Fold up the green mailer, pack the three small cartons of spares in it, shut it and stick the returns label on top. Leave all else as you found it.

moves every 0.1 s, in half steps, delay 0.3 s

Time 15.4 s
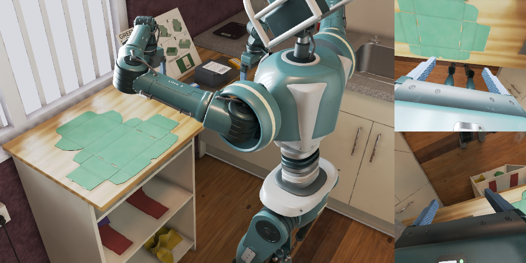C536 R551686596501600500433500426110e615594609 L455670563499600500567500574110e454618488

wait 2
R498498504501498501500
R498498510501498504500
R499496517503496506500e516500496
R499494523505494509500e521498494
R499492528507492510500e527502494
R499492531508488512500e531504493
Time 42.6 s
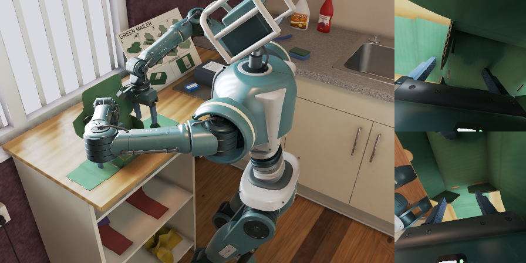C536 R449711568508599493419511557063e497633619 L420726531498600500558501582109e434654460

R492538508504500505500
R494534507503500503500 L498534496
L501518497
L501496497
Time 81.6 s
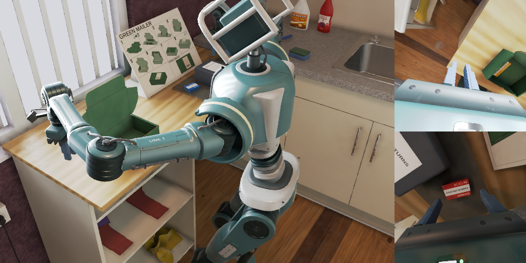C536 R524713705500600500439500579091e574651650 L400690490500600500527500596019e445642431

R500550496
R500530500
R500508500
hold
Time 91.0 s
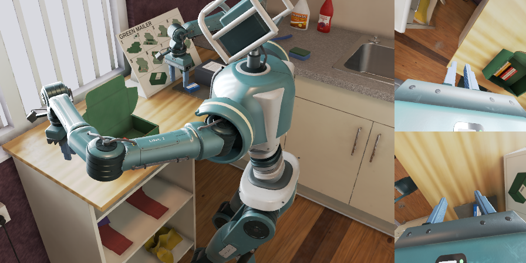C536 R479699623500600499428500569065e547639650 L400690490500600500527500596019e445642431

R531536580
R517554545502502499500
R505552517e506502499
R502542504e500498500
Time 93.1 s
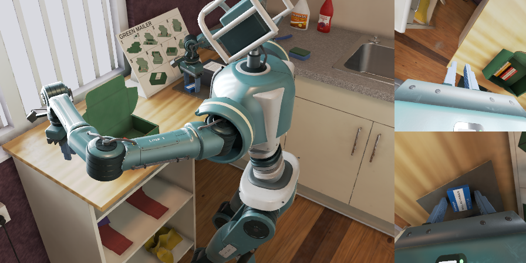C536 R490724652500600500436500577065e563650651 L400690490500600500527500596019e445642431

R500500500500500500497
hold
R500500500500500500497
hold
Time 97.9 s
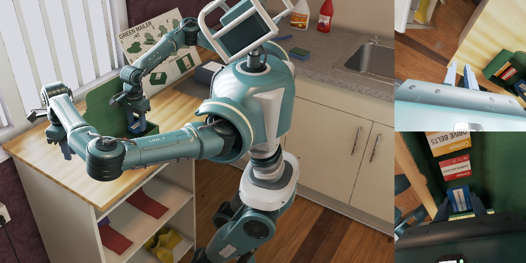C536 R441714559500600500418500557045e491640613 L400690490500600500527500596019e445642431

R500522500
R500514500
R500508500500500500508
hold
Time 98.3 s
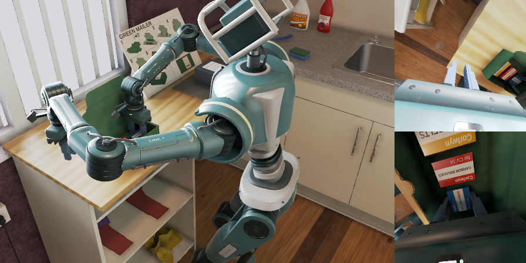C536 R441724559500600500418500557045e489645612 L400690490500600500527500596019e445642431

hold
hold
hold
hold
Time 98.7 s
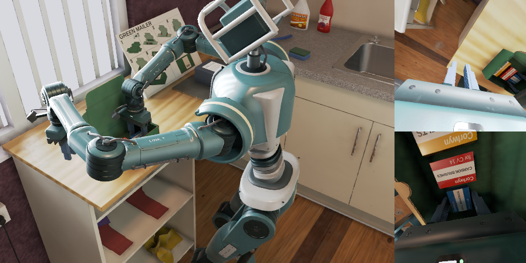C536 R441725559500600500418500558053e489647612 L400690490500600500527500596019e445642431

R500470500 L502494519500480500500
R501438502500500500465 L507486541500460500500
R509414511 L509478557500446500500
R520404522 L511474565500436500500
R533408536e540444537 L511474570500432500500
R539414550 L511474570500430500500
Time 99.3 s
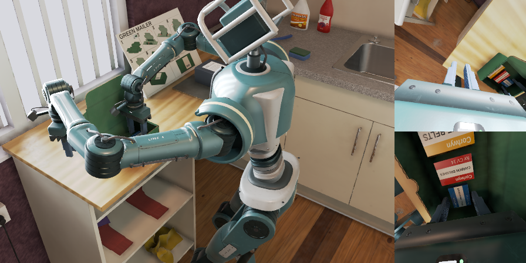C536 R441719559500600500418500557050e490643613 L400689494500600500512500599019e443641434

R533416556 L511474570500432500500
R519416555 L510476568500432500500
R489416550 L506480563500432500500
R461422545 L499484557502436499500
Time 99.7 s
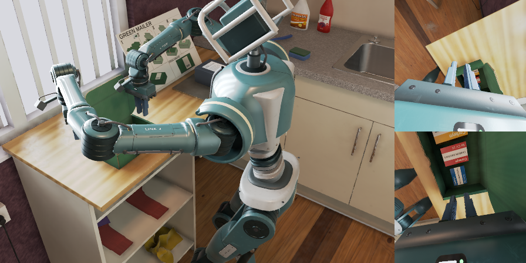C536 R447698567499600500418500557018e499632621 L402683509500600500462500593019e439637445

R450448539 L484488553502460499500
R450476535 L471494550
R458494529 L468500538
R469500520 L474502525
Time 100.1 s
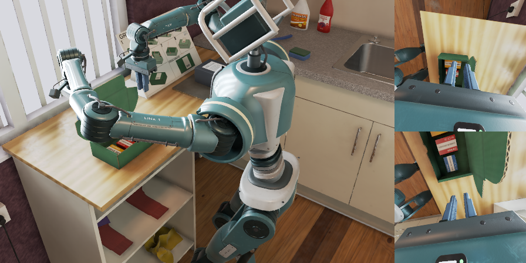C536 R446680578500600500418500558018e505625625 L403678524500600500422500563019e437634458

R484500509 L487500510
L496500502
hold
hold
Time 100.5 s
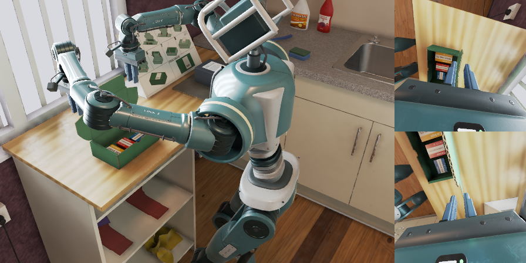C536 R436677585500600500418500558018e502626621 L397677532500600500419500558019e437634469

R502520499 L502516499
R504538498 L503532497499500498500
R504542498 L501540497
R500536500e499508503 L499538498
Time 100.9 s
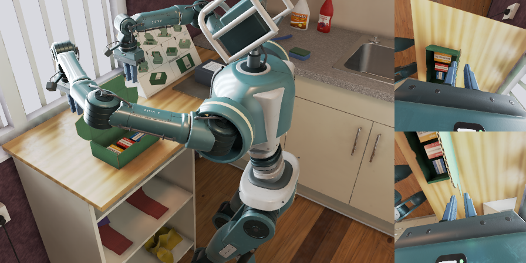C536 R436677585500600500418500557018e501626621 L397677532500600500419500558019e436634470

R500526500 L502526499e498506496
R500514500500502500496 L502514499500500500496e501498497
R500508500 L500504500
R500502500500500500496 L500502500500500500496
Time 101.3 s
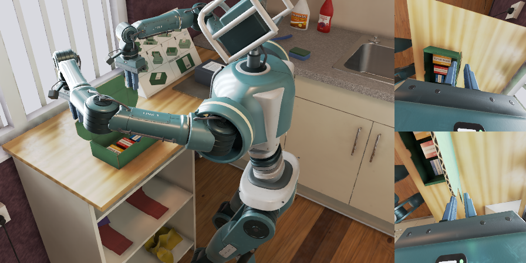C536 R436685585500600500418500558018e501629623 L397685532501600500419501558019e436637469

R500500500500500500496
R500500500500500500497 L500500500500500500497
R500500500500500500497
L500500500500500500497
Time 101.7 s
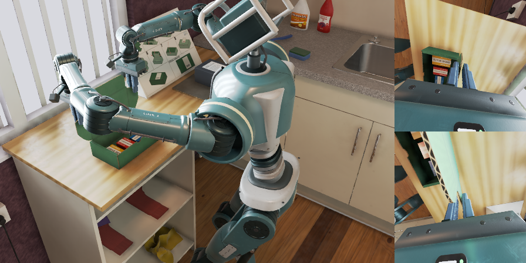C536 R436687584500600500419500558011e501630623 L397687532501600500419501558010e436637468

R500500500500500500497
hold
hold
R502500499500504500506 L500500500500496500500
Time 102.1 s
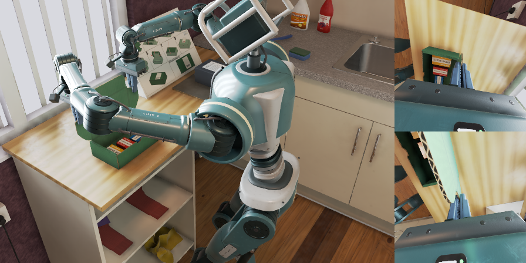C536 R436687584500600500419500558003e501630623 L397687532501600500419501558003e436637468

R505500496500522500500 L505500496500476500506
R509500490500546500500 L512500493500452500500
R515500480502574504500 L522500490502424504500
R519500472503596507500 L531500491504404505500
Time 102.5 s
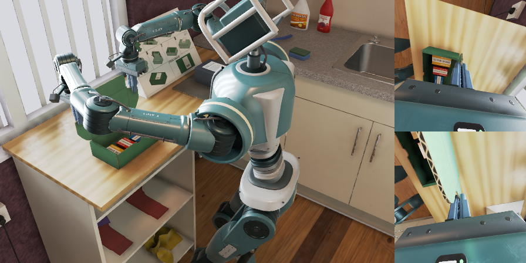C536 R436687584500600500419500559002e501630623 L397687532501600500419501558002e436637468

R516502467502606510500 L537502495507396506500
R510502463501608513500e503464481 L539502499509392505500
R506504463500602515500 L537504504513396505500
R504506463502596521500 L535508505518404505500
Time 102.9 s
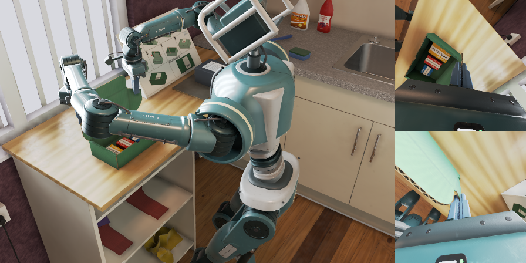C536 R440687581498600502460498592002e502627623 L402687530498600502400498508002e436636462

R505510467503584527500 L535510505524418509500e510488463
R509514470508564534500 L530514500528434514500e512494453
R517520473515538539500 L529520492530460524500
R523526477525516542500 L527528482530484533500
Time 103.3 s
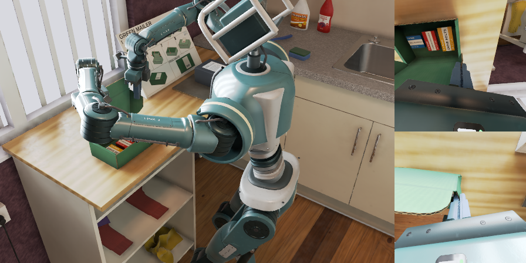C536 R442688574491599506529496596002e503620618 L409688530490599506419496442002e438634454

R524530481530500539500 L524532479528500540500
R524534485534492538500 L521536478525508543500
R521534489533492536500 L517536484522508541500
R517532493529494531500 L514532487519506533500
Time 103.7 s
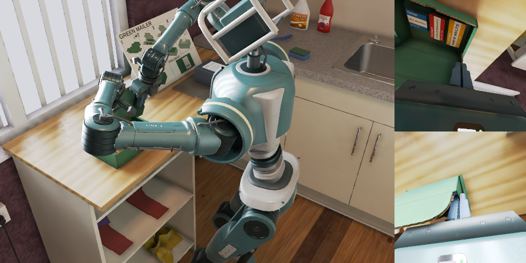C536 R445693567466591524563503577002e503611610 L416693529465591524448503415002e441635441

R509524496518498522500 L508522492513504525500
R505514496508500514510 L503512497508502514500
R502506499503500507500 L500506500
R502502499 L500502500501500502500
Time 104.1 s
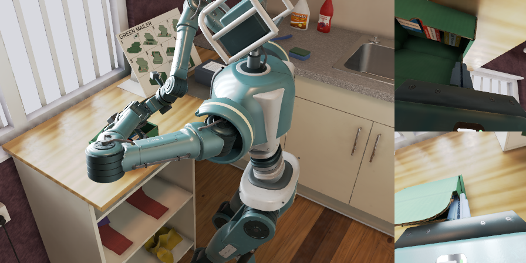C536 R450699565444573540559500581002e497609593 L420699525444572540443501418002e445645429

hold
R504496498499500498500
R521480489495500493500
R540462482490500487540e531464521
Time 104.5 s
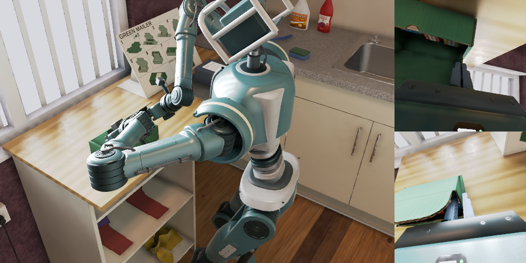C536 R451702564437564544558500582012e494610589 L421702525438564545442500419002e446649428

R559460509489498479540e553458556
R565466539491492474540e568466586
R550462535504472468540e572470580
R530454513517452464538e564474553
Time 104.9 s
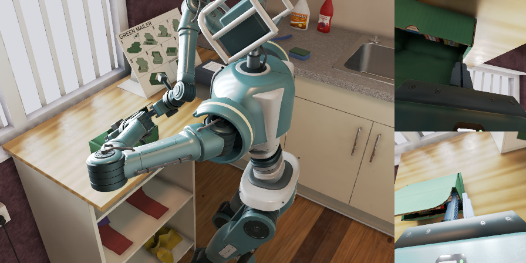C536 R456697562441569542558500582012e498606591 L421702525438564545442500419002e446649428

R520448496523444462500e555478535
R513442490524442461500
R498446486526440465500
R481452476525438467500
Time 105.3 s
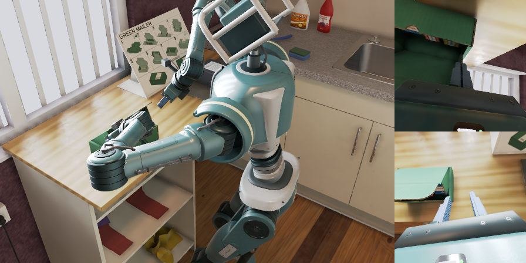C536 R466688568451580533538486591048e512599607 L421702525438564545442500419002e446649428

R459460466527436471500
R445466459526436475500
R441470456526436475500
R442474457527438477500
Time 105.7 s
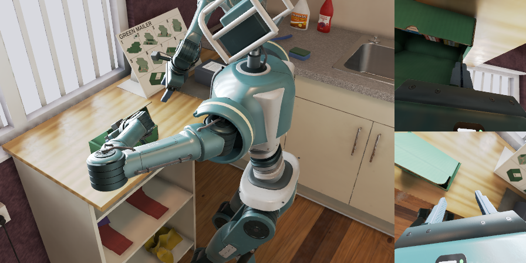C536 R466676564459587528489464593068e518597610 L421702525438564544442500419002e446649428

R451490462526452491500e466502452
R459504466523468503500
R470512472519482509500 L500500500
R478518479516490511500
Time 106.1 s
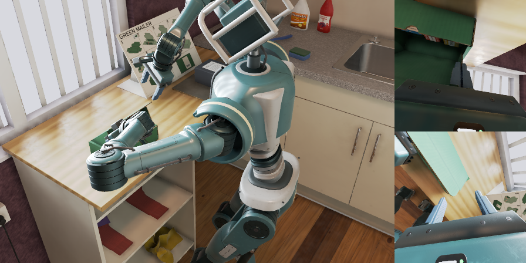C536 R454670555462588527441454567068e509600603 L421702525438564544442499419002e446649428

R489512490509494507500
hold
R500500500
hold
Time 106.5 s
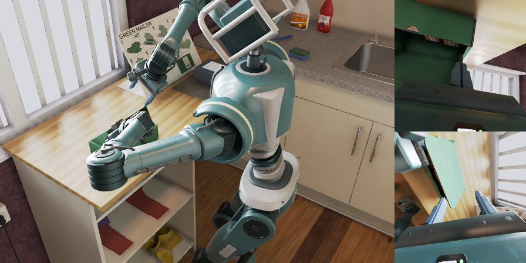C536 R447671549454583533434444549068e504600593 L421702525438564544442500419002e446648428

L500500500500500500490
R493508503
R485516506
R485516506
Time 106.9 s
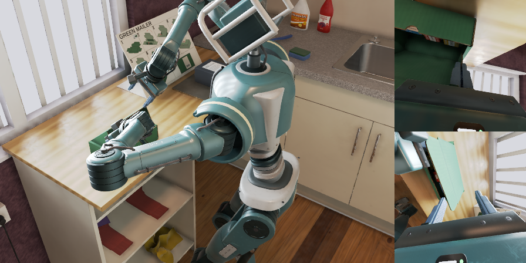C536 R446672548452581534434441547068e503600592 L421702525438564544442500419002e446648428

R493512503 L500500500502500499510
R496508502497500499500
R497508503 L501496497499500498500
R495506504499500498500 L514476481494498492500
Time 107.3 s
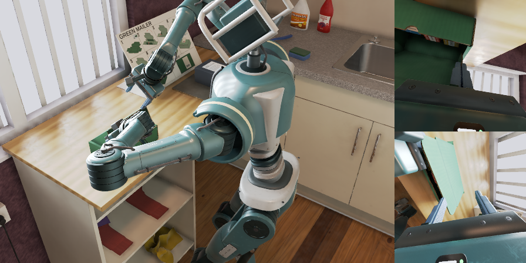C536 R444675549452581534434441547068e502601592 L421702525438564544442499419002e446648428

L519460459487498484540
R498502501 L488470438480508480540
L447490429475520478540e548484444
L425506452470536480540
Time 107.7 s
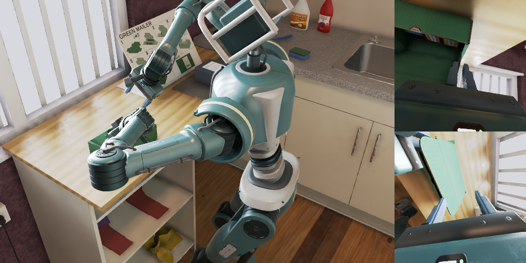C536 R443676549453582533433443547068e501602593 L423698522440568542442500418016e447647426

L419510485465550485540
L421512523472562497540
L428514560484572509538
L426518580489576516500
